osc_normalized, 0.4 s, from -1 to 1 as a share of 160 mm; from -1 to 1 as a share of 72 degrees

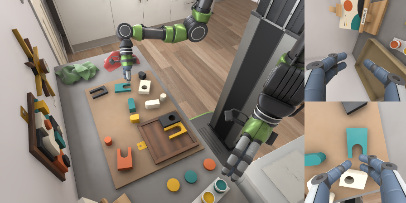R 512 -258 864, 6 -3 -100, -24 -97 1, 16, tips 0 -17 145, 12 16 147, -12 16 147. L 460 397 1083, 78 36 -51, -46 -21 -86, 36, tips 0 27 145, 12 -26 147, -12 -26 147. Base. Camera 700 478 1542, -27 -60 -76, -91 42 -1

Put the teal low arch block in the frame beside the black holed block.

[0.029, -0.100, -0.058, 0.001, 0.024, -0.020, 0.75, 0.000, 0.000, 0.000, 0.000, 0.000, 0.000, 0.000, 0.000, 0.000, 0.001, -0.003, 0.001, 0.000, 0.000, 0.000, 0.43, 0.000, 0.000, 0.000, 0.000, 0.000, 0.000, 0.000, 0.000, 0.000, 0.000, 0.000, 0.000]
